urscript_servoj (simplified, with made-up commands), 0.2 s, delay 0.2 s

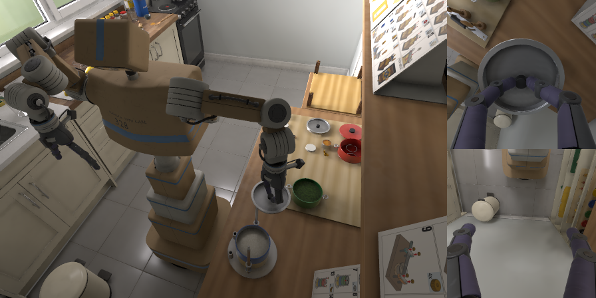R joints 153 -13 -124 72 -64 73 84, 345 -30 391, 0 0 -100, 0 100 0, 126, tips 0 -74 146, 0 74 147. L joints 134 5 89 109 68 40 5, 227 557 280, -1 1 -100, 80 61 0, 12, tips 0 14 145, 0 -15 146. Torso joints 575. Base. Camera 651 597 957, -62 -27 -74, -32 94 -7
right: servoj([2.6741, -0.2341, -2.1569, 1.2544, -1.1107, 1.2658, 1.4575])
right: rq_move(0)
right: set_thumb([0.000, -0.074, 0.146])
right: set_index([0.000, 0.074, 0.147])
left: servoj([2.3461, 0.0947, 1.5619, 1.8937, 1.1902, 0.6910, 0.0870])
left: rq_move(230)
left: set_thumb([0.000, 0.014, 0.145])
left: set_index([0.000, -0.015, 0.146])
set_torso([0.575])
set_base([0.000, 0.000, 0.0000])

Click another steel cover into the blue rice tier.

right: servoj([2.6755, -0.2325, -2.1532, 1.2568, -1.1122, 1.2646, 1.4592])
left: servoj([2.3326, 0.0336, 1.7611, 1.7169, 1.2198, 0.7107, 0.4019])
left: rq_move(255)
left: set_thumb([0.000, 0.001, 0.140])
left: set_index([0.000, 0.004, 0.137])
